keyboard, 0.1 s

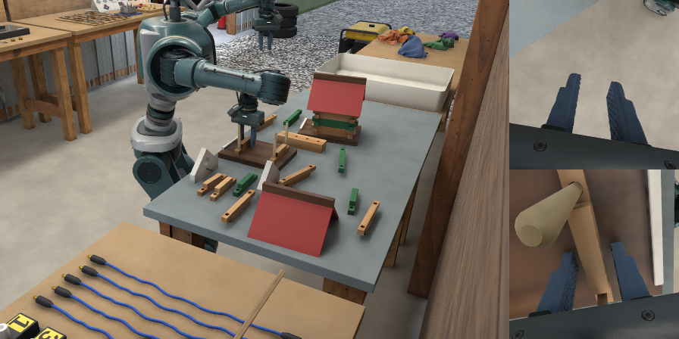R -3 696 1539, 0 100 0, -90 0 45, 35. L 60 454 1986, 0 100 2, -94 0 -35, 28. Base. Camera 736, 2 47 89, 100 -4 0

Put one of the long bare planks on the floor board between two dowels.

R> r6
